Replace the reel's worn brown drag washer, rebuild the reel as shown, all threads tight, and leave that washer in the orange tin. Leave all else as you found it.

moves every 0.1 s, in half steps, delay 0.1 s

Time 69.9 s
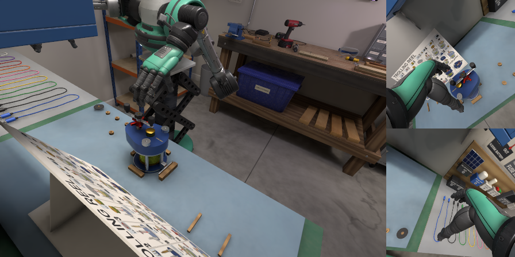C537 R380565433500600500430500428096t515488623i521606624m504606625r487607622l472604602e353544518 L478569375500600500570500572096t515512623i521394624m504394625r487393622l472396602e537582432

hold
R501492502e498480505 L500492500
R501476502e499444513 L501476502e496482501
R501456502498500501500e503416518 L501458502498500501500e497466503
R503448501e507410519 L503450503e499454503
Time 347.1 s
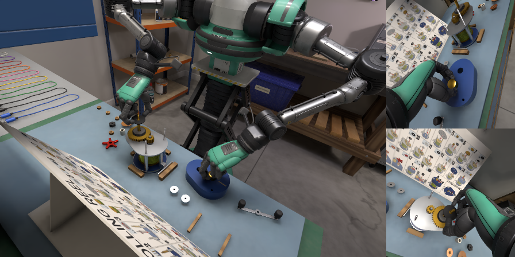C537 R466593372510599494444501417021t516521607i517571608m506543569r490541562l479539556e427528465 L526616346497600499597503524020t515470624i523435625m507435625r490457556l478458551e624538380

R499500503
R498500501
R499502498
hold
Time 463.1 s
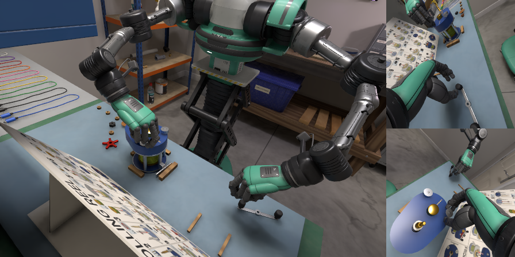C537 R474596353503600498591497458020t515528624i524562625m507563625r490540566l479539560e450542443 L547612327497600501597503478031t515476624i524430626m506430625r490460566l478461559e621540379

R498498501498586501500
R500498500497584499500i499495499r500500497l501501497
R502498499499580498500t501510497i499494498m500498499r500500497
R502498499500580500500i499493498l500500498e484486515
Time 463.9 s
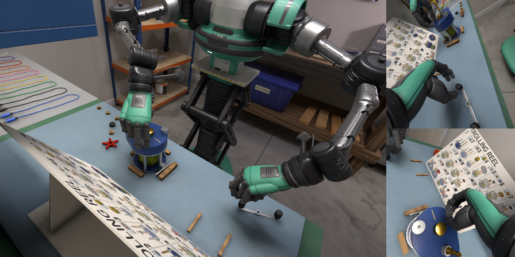C537 R474596354500600498499498400016t513531624i524562625m506561623r490540559l479540554e437541455 L547612327497600501597503478031t515476624i524430626m506430625r490460566l478461559e621540379

R499498496501614502500
R499498498501616502500t504511497r500501499l500501498e580502432
R499498498501616502500e594492428
R500498500503610501500t503510498i499496499m500498499r500501499e602478432
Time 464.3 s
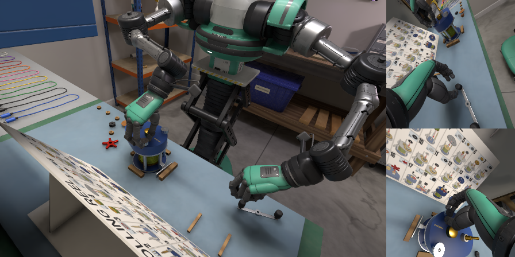C537 R474596354499600498427498432016t513530624i524561625m506561624r490541557l478541552e449544445 L547612327497600501597503478031t515476624i524430626m506430625r490460566l478461559e621540379

R500498500503574501500t501504500i500499500m500499500l500500501
R500498500503524501500t500499500i500501500m500501500r500499501
R498496501503464501500i500501500m500501500e465490514
R498492501501416502500t501498500i500502500m500502500
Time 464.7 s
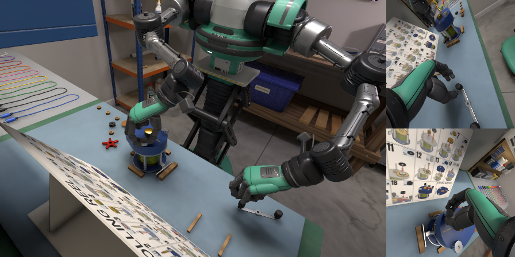C537 R473596353498600499403497477018t512529624i524561625m506561624r490542557l478541552e462542436 L547612327497600501597503478031t515476624i524430626m506430625r490460566l478461559e621540379

R499494503502394499500t501498500i500503500m500502500
R499496503502388499500m500502500e411488563
R499498503502386499500
R499500503502388499500t499500499
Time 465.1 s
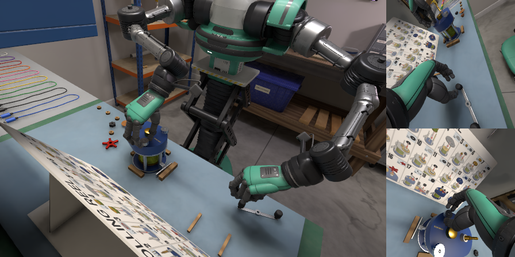C537 R474595353498600498433497426023t514526625i524564625m506564625r490541558l478541552e445539447 L547612327497600501597503478031t515476624i524430626m506430625r490460566l478461559e621540379

R499500503501398497500t500501499i500501500m500501500r500500502l501499502e460486540
R498500501501410497500t501500500i500502500m500502500r500500504l501498503
R496498500501416497500l500500503
R498502501501418497500i500502501m501502501r500500504l500500503
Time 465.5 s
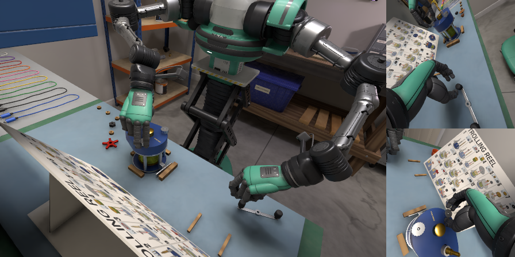C537 R474595354499600498512498401024t513526624i524565625m506565625r490541560l478540554e436537455 L547612327497600501597503478031t515476624i524430626m506430625r490460566l478461559e621540379

R498502501501420497500r500500504l500500503
R500504500501418497500t501500500r500499503l500500502
R500504500500414496500r500500502l500500502
R502506499500412496500t501501500i500497500m500498500r500500502l501499502
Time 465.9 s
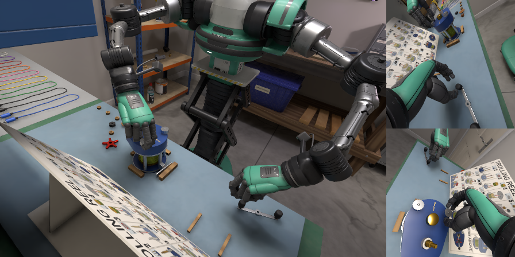C537 R473595353500600498565499424027t514526624i524568626m507567625r490540565l478540558e439541452 L547612327497600501597503478031t515476624i524430626m506430625r490460566l478461559e621540379

R504504500499438498500t500505500i500494500m500495500r500500501
R505500502500474500500i500494500m500495500
R499498503t500499500i500498500m500498500
R499500503500502500500t500503499i499498499m500499499r500500499
